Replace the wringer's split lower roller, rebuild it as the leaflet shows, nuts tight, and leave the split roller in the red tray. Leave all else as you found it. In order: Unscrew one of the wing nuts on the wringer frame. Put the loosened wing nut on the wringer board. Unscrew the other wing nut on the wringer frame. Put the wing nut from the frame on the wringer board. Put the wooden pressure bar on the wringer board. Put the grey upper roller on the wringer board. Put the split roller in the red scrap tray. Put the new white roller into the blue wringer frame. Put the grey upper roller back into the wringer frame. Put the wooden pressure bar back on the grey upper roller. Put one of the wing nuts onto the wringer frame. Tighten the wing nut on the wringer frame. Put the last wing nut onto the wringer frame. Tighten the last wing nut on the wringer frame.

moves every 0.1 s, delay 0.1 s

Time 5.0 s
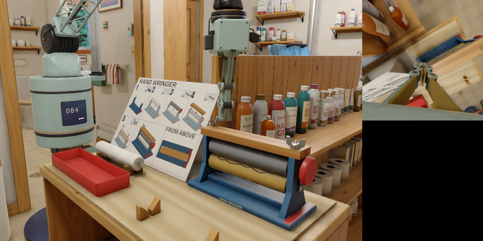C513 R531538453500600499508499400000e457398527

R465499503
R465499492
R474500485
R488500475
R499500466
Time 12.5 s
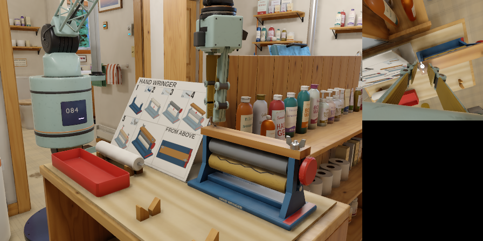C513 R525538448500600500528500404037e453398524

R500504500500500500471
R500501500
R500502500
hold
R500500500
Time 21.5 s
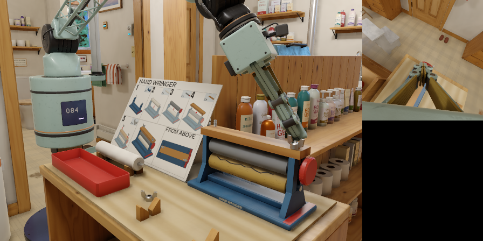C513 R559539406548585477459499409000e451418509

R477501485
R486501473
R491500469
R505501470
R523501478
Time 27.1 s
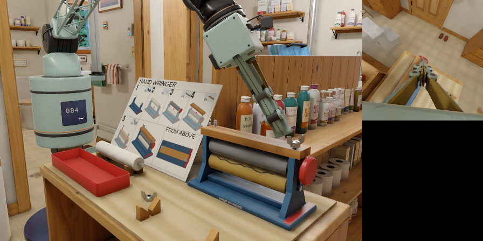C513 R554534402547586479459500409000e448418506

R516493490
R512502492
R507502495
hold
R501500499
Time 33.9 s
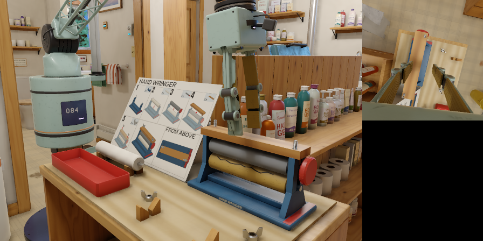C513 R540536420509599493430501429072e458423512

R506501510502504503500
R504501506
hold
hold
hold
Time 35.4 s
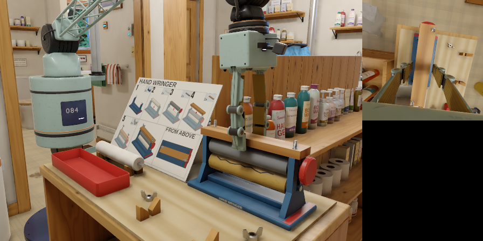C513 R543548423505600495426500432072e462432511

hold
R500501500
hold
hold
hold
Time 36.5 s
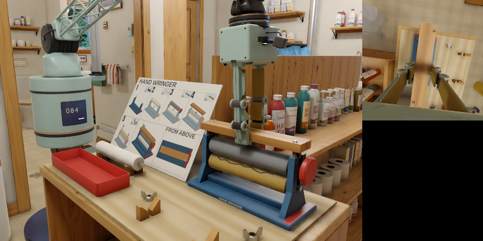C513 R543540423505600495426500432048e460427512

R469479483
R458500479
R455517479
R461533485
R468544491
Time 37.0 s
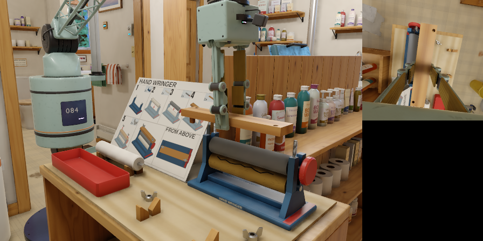C513 R525537414505600495426501432048e449419507

R473550496
R475551497
R476547498
R479543499
R483534499
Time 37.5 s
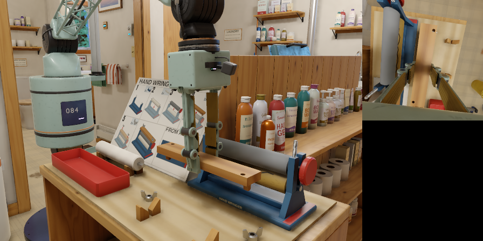C513 R512562413505600496426501432048e446425501

R488524499
R493513500
R497506500
R499503500
R499501500
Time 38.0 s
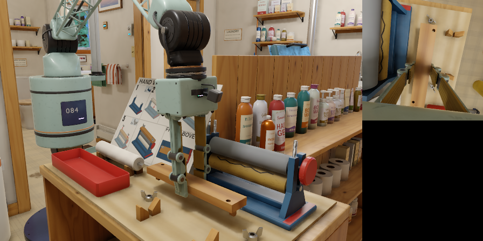C513 R507571412505600495426500432048e445427500

hold
hold
R500504499
R500510499
R500515499
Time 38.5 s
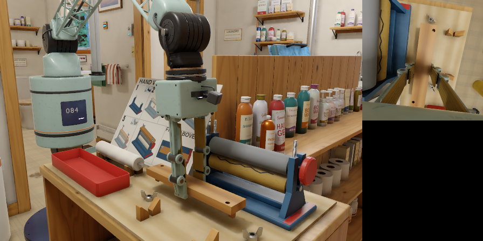C513 R507574412504600495426500432048e445429499

R500514500
R500508500
R500504500499500499520
hold
R500500500500500500500
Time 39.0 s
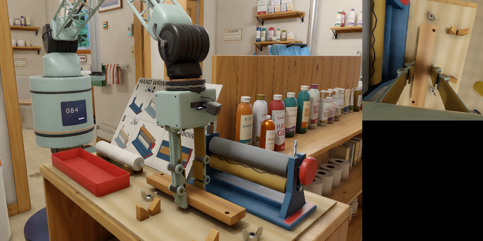C513 R507578412505600495426500432053e445431498

hold
hold
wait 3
R500493500
R500485501
R503471501
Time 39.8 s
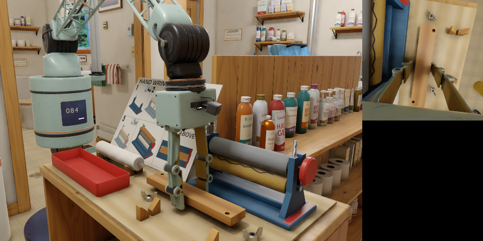C513 R507576412505600495426500432069e445429499

R507463501500500500497
R517456499
R525454499
R532456499501500501500
R535459502
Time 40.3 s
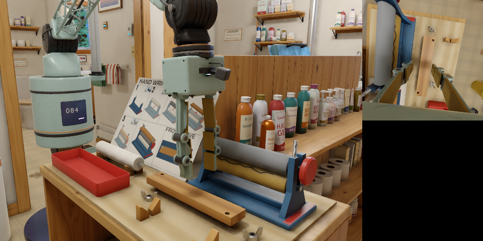C513 R513558412506600494426500432066e446422503

R541467509
R545478516
R544489520
R538496520
R529501516
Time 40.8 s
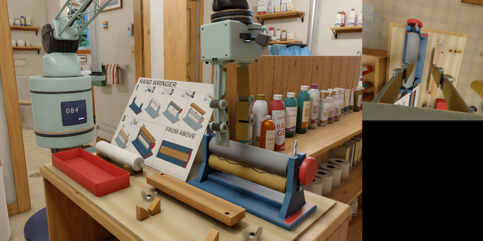C513 R535542418504600495426500432066e458428510

R520502512
R511502507
R506500503
hold
R501500500
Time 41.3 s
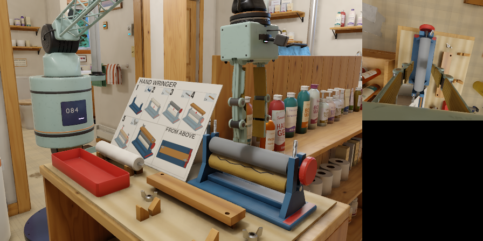C513 R543543423504600495426500432066e462431511

hold
R500500500
R500501500
R501506499
R502513498
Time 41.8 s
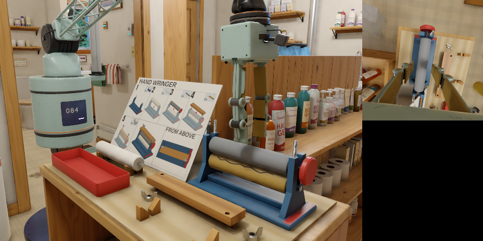C513 R543543423505600495426500432066e462431511

R501523498
R501529499
R500527499
R500520499
R500510500
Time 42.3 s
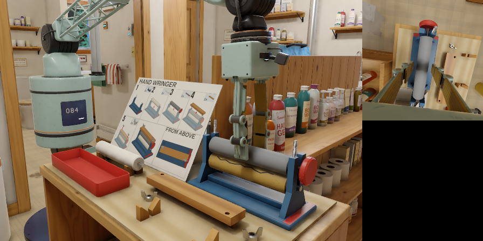C513 R544554422504600495426500432066e463438510

R500506500500500500464
R500503501500500500500
hold
R500500500
hold
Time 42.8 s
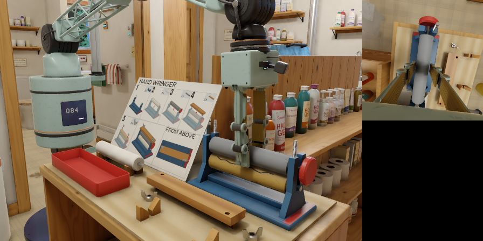C513 R544557422505600495426500432043e463439509

hold
hold
hold
R500494499
R500485499
R500467499
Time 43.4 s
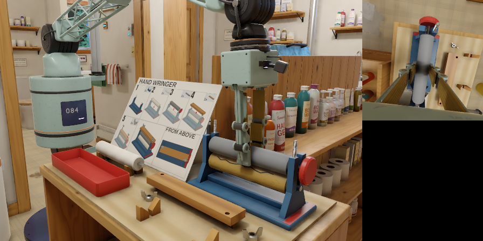C513 R544556422504600495426500432043e463438510

R499453498
R492447493
R484455486
R471477476
R462498467
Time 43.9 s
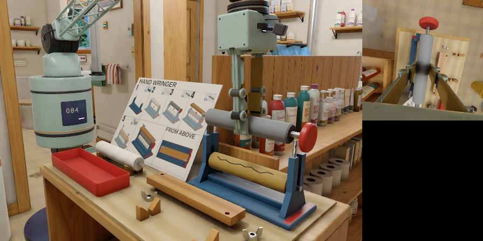C513 R539536418504600495427500432043e460430510

R458516464
R460522465
R463527467
R465532469
R466536471
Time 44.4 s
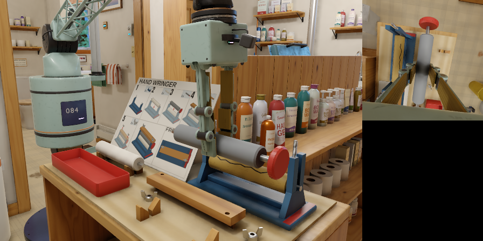C513 R517549399505600496426501432043e447438497

R467534472
R468533472
R471531474
R477525480
R484516486
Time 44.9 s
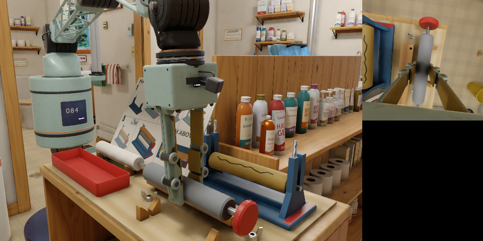C513 R502565387505600496426501432043e440449489

R491508491
R494504495
hold
hold
hold
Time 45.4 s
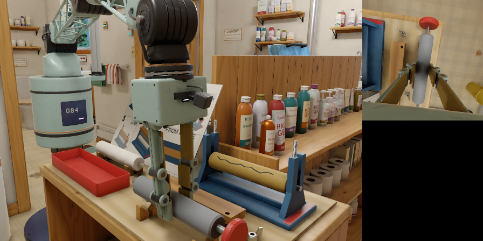C513 R499569384505600495426500432043e437454487

hold
R500503500499501499500
R500508500
R500512500499500499500
R500511500
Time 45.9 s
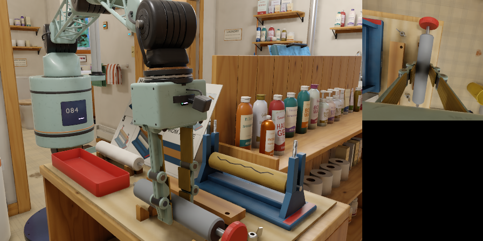C513 R499573384505600494426500433043e437454487

R500506500
R500504500499500500521
R500500500
hold
hold
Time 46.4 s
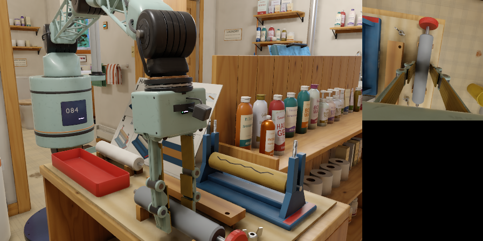C513 R499575384505600493426500433064e438454487

hold
hold
hold
hold
R500494501
R500486502
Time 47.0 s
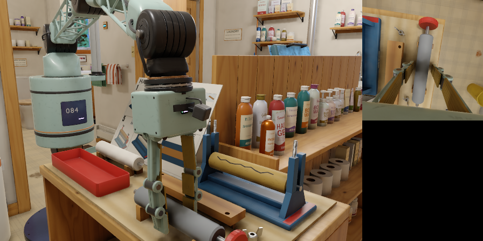C513 R499574384505600494426500433064e437454487

R502473505
R507465509500500500503
R519467519501500500500
R532476529502500501500
R540486534502500502500
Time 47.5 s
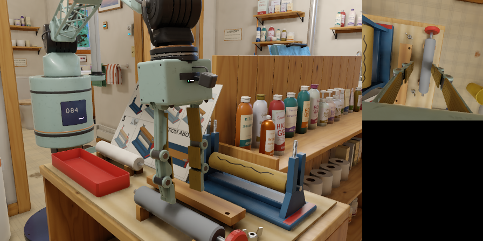C513 R506560391506600494426500433067e441441492

R542486536
R540487536502500502500
R540490536
R541494536
R540494537502500501500
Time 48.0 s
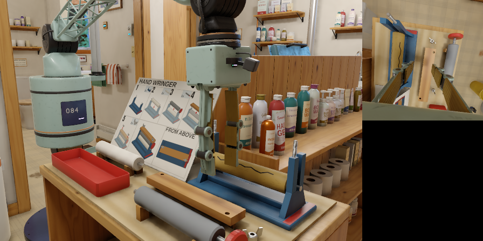C513 R525555407503600495426499433067e451438500

R536497534
R530501529
R521501522501499500500
R515501515
R509501508
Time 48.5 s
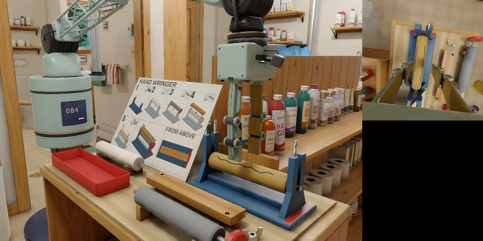C513 R541554422502600496426499433067e462438509

R504500504
R501500501
hold
R500500500501500500500
R500500500
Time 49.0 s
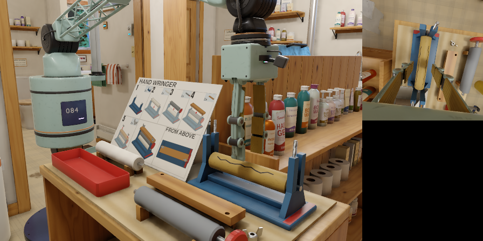C513 R542554424502600497426500432067e463439510

hold
R500500500
R500505499
R500512499
R500520499
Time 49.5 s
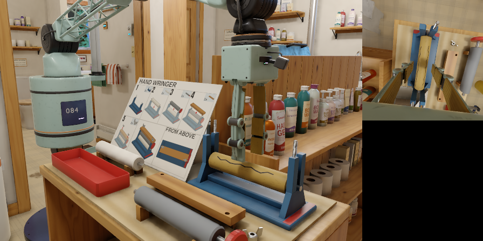C513 R542556423502600498426500432067e464441509

R501525499
R501523499
R500518500
R500508500
R500504500500500499463
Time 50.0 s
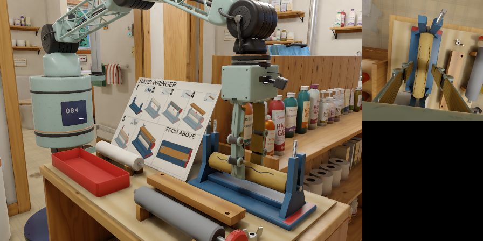C513 R543565423502600498426500432067e464447508

hold
R500501500
hold
hold
hold
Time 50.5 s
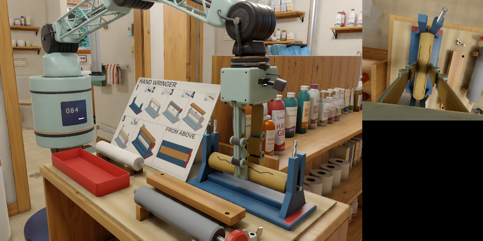C513 R543566423503600498426501432043e464447508

hold
hold
R500494500
R500486499
R500470499
R500456500
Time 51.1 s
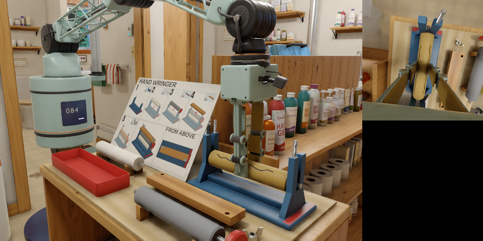C513 R543561423503600498426501432043e464444508

R499447500
R499443500
R495442500
R489447501
R474467504
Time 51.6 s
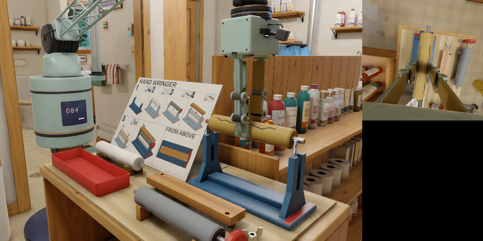C513 R541535423503600497426500432043e460428511

R460488505
R450501506
R446501507
R445502508
R445505509
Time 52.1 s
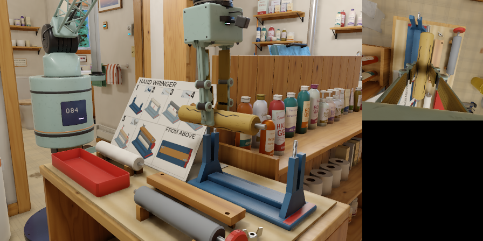C513 R519533426505600496426501432043e449406514

R447509511
R448511513
R449513516
R450515518
R452517519
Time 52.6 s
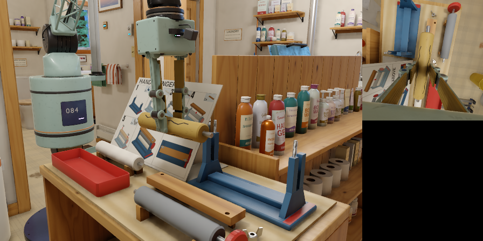C513 R490541434504600496426501432043e432387516

R453518519
R452518519
R452517520
R452518520
R453518520
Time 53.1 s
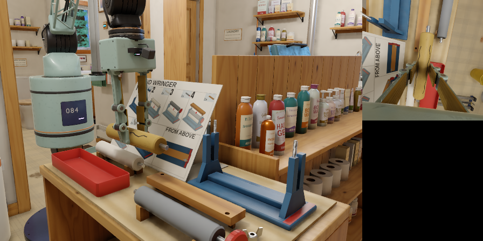C513 R465552444504600496426501432043e422380516

R452518520
R452518520
R454517519
R457516517
R464513515
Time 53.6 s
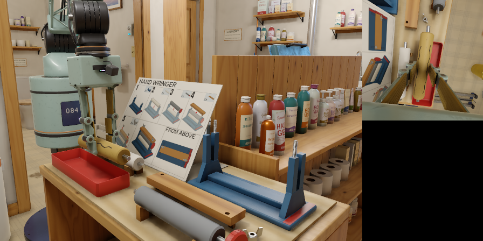C513 R442562454504600497426501432043e411377513

R473510511
R483505507
R490502505
R495500502
R498499501500500501500
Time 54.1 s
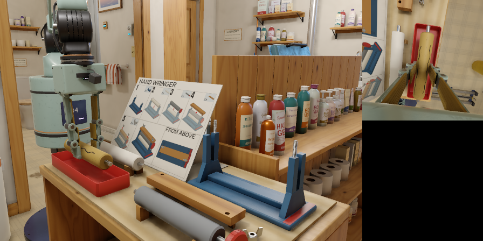C513 R433566458503600498426501432043e408377511

hold
hold
R501503500
R501510500
R501518500
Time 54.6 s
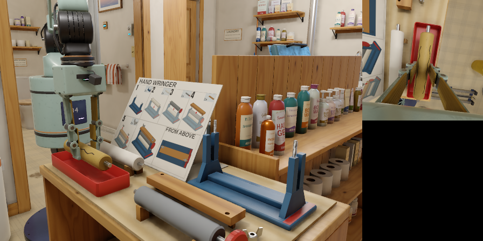C513 R433568458502600498426500432043e409378510

R501521500
R500519500
R500513500
R500506500
R500503500499500500510
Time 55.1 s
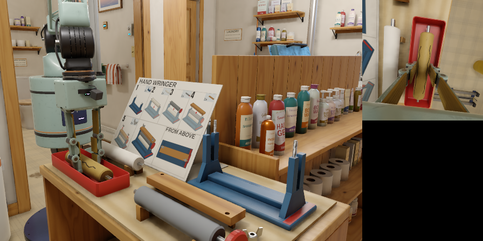C513 R433576458502600498426500432043e411384506

R500500500499500500508
R500498501500500500500
R500499500
hold
hold
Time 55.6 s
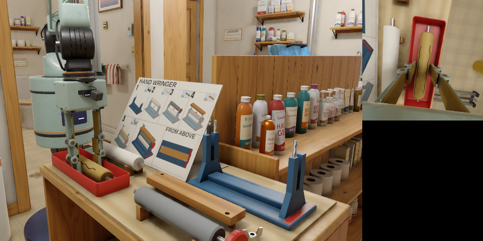C513 R433577458502600497426500432051e411385505

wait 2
R500493500
R500484501
R499469501
R501460504
R514465514
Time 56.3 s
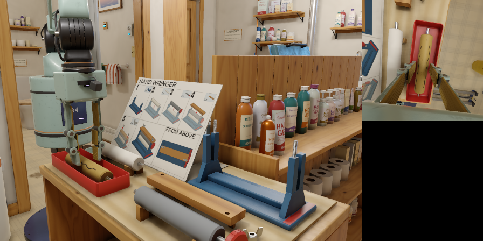C513 R433566459503600497426500432051e408376511

R528478526501500500509
R536494533
R535500533
R529503527
R521503519
